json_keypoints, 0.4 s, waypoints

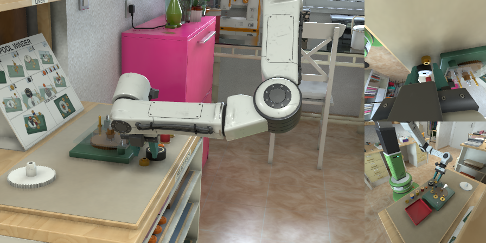R 621 88 54, 0 -55 -84, 100 0 0, 39. Base. Camera 281 1294 554, 19 -93 -32, -98 -21 3
{"arm": {"points": [621.3, 153.4, 154.2, 591.6, 87.9, 53.8, 650.6, 87.8, 53.7]}, "base": [0.0, 0.0, 0.000]}

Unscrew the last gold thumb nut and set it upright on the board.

{"arm": {"points": [627.4, 191.9, 113.8, 597.2, 86.8, 56.2, 656.2, 86.6, 55.8]}, "base": [-0.1, 0.1, 0.000]}
